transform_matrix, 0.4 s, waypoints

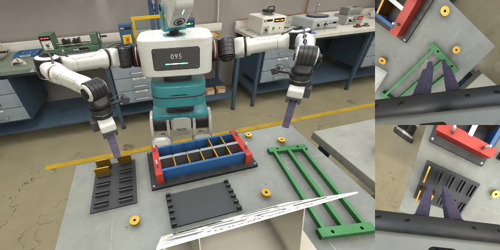R 451 -253 938, 0 0 -100, 91 42 0, 23. L 408 410 983, 0 0 -100, -84 55 0, 23. Base. Camera 1039 -2 1464, -81 3 -59, 7 100 -4
right matrix: -0.425 0.905 -0.003 0.451 0.905 0.425 0.002 -0.253 0.003 -0.002 -1.000 0.938; gripper: 0.023
left matrix: -0.549 -0.836 -0.001 0.408 -0.836 0.549 0.001 0.410 -0.001 0.001 -1.000 0.983; gripper: 0.023
base: 0.000 0.000 0.000

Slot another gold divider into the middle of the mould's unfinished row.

right matrix: -0.175 0.985 -0.002 0.465 0.985 0.175 0.001 -0.323 0.002 -0.002 -1.000 0.901
left matrix: -0.549 -0.836 -0.001 0.409 -0.836 0.549 0.003 0.410 -0.002 0.002 -1.000 0.983
